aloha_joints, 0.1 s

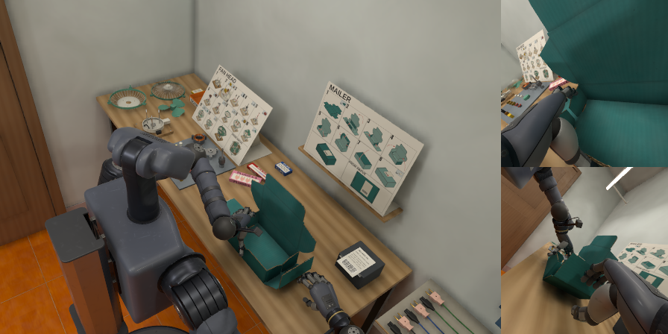R joints 9 45 -10 89 127 -74 -87, 457 -223 72, 12 70 -70, 12 69 71, 47, tips 15 16 125, 21 77 126, 4 78 125, -12 78 122, -28 80 109. L joints 70 21 -103 122 27 -114 144, 440 62 52, 26 -8 -96, -74 -65 -15, 96, tips 15 36 106, 21 -130 107, 4 -132 106, -13 -131 104, -31 -125 83. Torso joints 674. Base. Camera -190 -647 1211, 49 57 -66, 81 -58 9
[1.227, 0.361, -1.797, 2.127, 0.472, -1.989, 2.506, 1.00, 0.015, 0.036, 0.106, 0.021, -0.130, 0.107, 0.004, -0.132, 0.106, -0.013, -0.131, 0.104, -0.031, -0.125, 0.083, 0.157, 0.779, -0.180, 1.552, 2.214, -1.289, -1.512, 0.49, 0.015, 0.016, 0.125, 0.021, 0.077, 0.126, 0.004, 0.078, 0.125, -0.012, 0.078, 0.122, -0.028, 0.080, 0.109, 0.674, 0.000, 0.000, 0.000]

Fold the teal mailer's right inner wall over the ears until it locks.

[1.208, 0.386, -1.777, 2.118, 0.503, -1.927, 2.502, 1.00, 0.016, 0.036, 0.106, 0.021, -0.130, 0.107, 0.000, -0.103, 0.117, -0.013, -0.131, 0.104, -0.031, -0.125, 0.083, 0.272, 0.745, -0.284, 1.554, 2.194, -1.319, -1.468, 0.48, 0.016, 0.016, 0.125, 0.021, 0.077, 0.126, 0.004, 0.078, 0.126, -0.013, 0.079, 0.122, -0.027, 0.081, 0.109, 0.674, 0.000, 0.000, 0.000]
